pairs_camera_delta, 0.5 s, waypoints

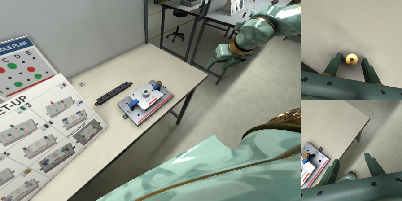R 290 -149 508, -3 23 97, 100 -3 4, 64. L -746 335 397, -32 46 83, 39 -74 56, 51. Base. Camera 1391, 0 -60 -80

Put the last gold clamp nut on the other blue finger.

R: position x=+0 y=+0 z=+0 | L: position x=+0 y=+0 z=+0 grip=-51 | base forward=+0 left=+0 turn_left=+0.0
